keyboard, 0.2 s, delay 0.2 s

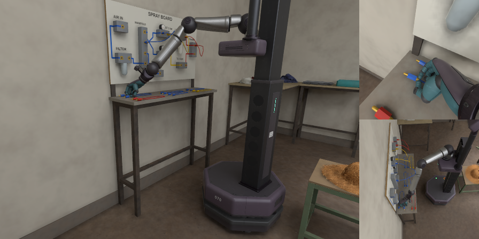R -313 221 1342, -22 92 -32, -82 0 57, 0, tips 18 34 105, 19 53 107, 6 44 73, -10 40 65, -21 39 58. Base. Camera 996, 0 25 97, 100 -2 0

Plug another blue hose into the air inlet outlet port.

> a1 r8 thumb 1 1 0 middle 0 0 -1 ring 0 0 -2 little 0 1 -1
